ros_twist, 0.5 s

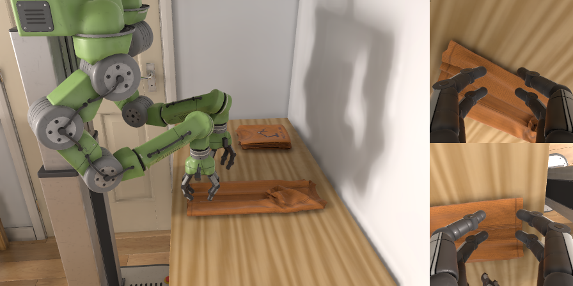R 290 -66 858, 0 3 -100, -99 10 0, 44, tips 18 -30 147, 18 30 146, -18 30 146, -18 -30 147. L 361 95 860, 0 0 -100, 87 49 0, 44, tips 18 30 146, 18 -30 147, -18 -30 147, -18 30 147. Base. Camera 263 -1036 1554, 7 88 -46, 100 -8 0

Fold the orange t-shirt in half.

right_twist: {linear: {x: -0.007, y: -0.002, z: -0.018}, angular: {x: 0.02, y: 0.00, z: 0.13}}
right_gripper: {position: 0.045}
right_thumb: {thumb_x: 0.000, thumb_y: 0.000, thumb_z: 0.000}
right_index: {index_x: 0.000, index_y: 0.000, index_z: 0.000}
right_middle: {middle_x: 0.000, middle_y: 0.000, middle_z: 0.000}
right_ring: {ring_x: 0.000, ring_y: 0.000, ring_z: 0.000}
left_twist: {linear: {x: -0.057, y: -0.026, z: -0.024}, angular: {x: -0.03, y: -0.02, z: -0.37}}
left_gripper: {position: 0.045}
left_thumb: {thumb_x: 0.000, thumb_y: 0.000, thumb_z: 0.000}
left_index: {index_x: 0.000, index_y: 0.000, index_z: 0.000}
left_middle: {middle_x: 0.000, middle_y: 0.000, middle_z: 0.000}
left_ring: {ring_x: 0.000, ring_y: 0.000, ring_z: 0.000}
cmd_vel: {linear: {x: 0.000, y: 0.000}, angular: {z: 0.000}}
